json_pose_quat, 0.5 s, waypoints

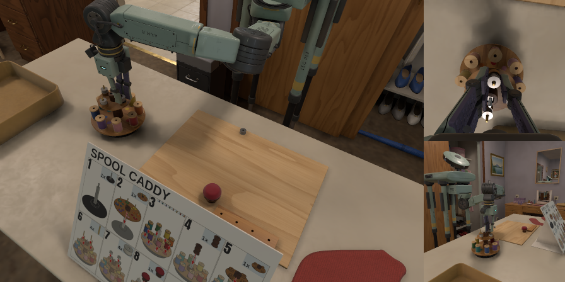R 697 -252 138, 0 0 -100, 99 12 0, 18. Base. Camera 1168 325 709, -60 -32 -73, -52 85 5
{"arm": {"position": [0.697, -0.252, 0.138], "rotation": [0.000, 0.663, 0.749, 0.000], "gripper": 0.018}, "base": [0.000, 0.000, 0.000]}

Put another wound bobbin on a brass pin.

{"arm": {"position": [0.697, -0.252, 0.132], "gripper": 0.011}, "base": [-0.001, 0.000, 0.000]}
